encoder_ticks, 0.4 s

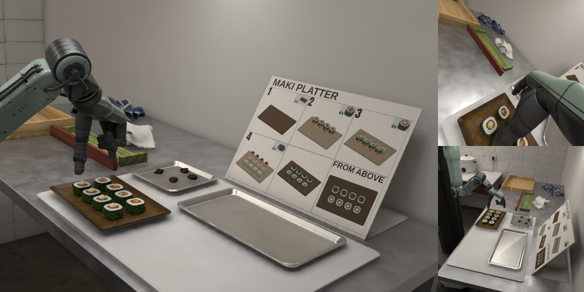R joints 6 -4 132 30 -105 -41, 410 74 95, -1 0 -100, 65 76 -1, 72, tips 20 -9 148, 19 113 150, 8 52 90, -13 48 79. Torso joints 683. Base. Camera 302 -1022 473, 32 90 -29, 95 -32 7
2116,2001,3555,2393,856,1586,72,20,-9,148,19,113,150,8,52,90,-13,48,79,683,0,0,2048

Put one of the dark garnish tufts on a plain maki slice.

1990,2059,3464,2238,987,1795,48,20,9,149,19,97,142,8,52,90,-13,48,79,683,0,0,2048
